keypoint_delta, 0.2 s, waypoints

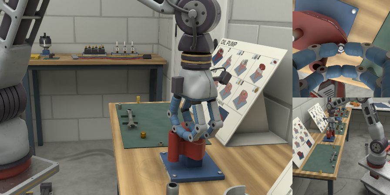R 101 248 593, 1 100 0, 49 0 -87, 7, tips 18 -11 131, 18 12 132, -18 6 130, -18 -6 129. Camera 343, 0 26 96, 100 -2 0

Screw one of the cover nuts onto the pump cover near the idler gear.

R498500500498500504503500496t500499500i500501500m500501500r500499500
